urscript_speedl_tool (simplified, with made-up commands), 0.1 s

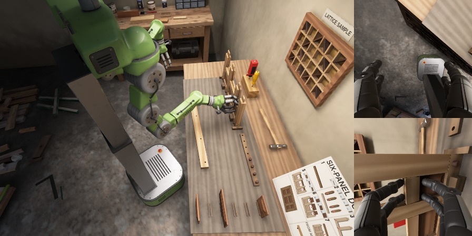R 297 836 739, 95 32 1, -32 95 -1, 37, tips 18 -26 146, 18 27 146, -18 27 146, -18 -26 146. L -162 759 1134, 0 100 0, 58 0 -81, 126, tips 18 74 147, 18 -74 147, -18 -74 147, -18 74 147. Base. Camera 989, -6 78 62, 100 8 0

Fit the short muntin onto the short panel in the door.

right: speedl(in_tool([0.076, 0.024, -0.081, -0.32, 0.26, -0.11]), a=5)
right: rq_move(189)
right: set_thumb([0.000, 0.024, 0.006])
right: set_index([0.000, -0.041, 0.005])
right: set_middle([0.000, -0.026, 0.003])
right: set_ring([0.000, 0.026, 0.005])
left: speedl(in_tool([0.000, 0.000, 0.000, 0.00, 0.00, 0.00]), a=5)
left: rq_move(0)
left: set_thumb([0.000, 0.000, 0.000])
left: set_index([0.000, 0.000, 0.000])
left: set_middle([0.000, 0.000, 0.000])
left: set_ring([0.000, 0.000, 0.000])
set_base([0.000, 0.000, 0.00])
